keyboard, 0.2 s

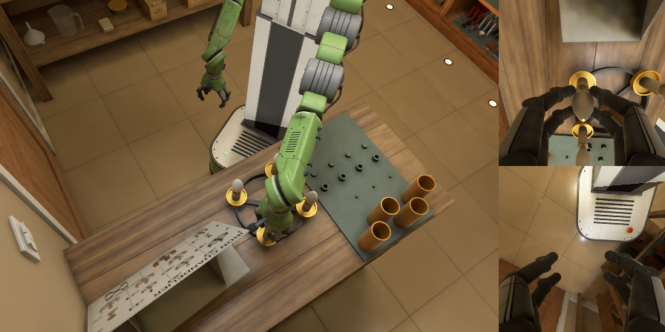R -42 1327 1036, 0 100 0, 92 0 -39, 70, tips 18 -43 147, 18 43 147, -18 43 147, -18 -43 147. L 148 1045 376, 2 100 1, -58 0 82, 19, tips 18 18 146, 18 -17 146, -18 -18 146, -18 18 146. Base. Camera 2029, 7 88 48, 100 -8 0

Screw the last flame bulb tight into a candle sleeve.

L> d1 r1 k1 q15 z16 thumb 0 2 0 index 0 -2 0 middle 0 -2 0 ring 0 1 0
